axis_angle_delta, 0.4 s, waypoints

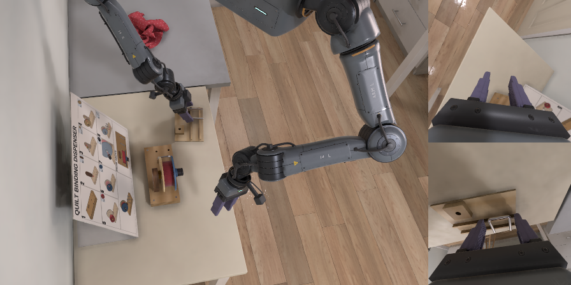R 165 -99 32, -29 32 -90, -74 -67 0, 63. L 428 260 153, 42 1 -91, 87 -30 40, 42. Base. Camera 836 432 1299, -43 -25 -87, -63 77 9

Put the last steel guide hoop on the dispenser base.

right position: -0.3 0.1 -0.5; rotation: -0.16 -0.97 -0.19 0.1
left position: 0.0 0.0 0.0
base: 0.0 0.0 0.0
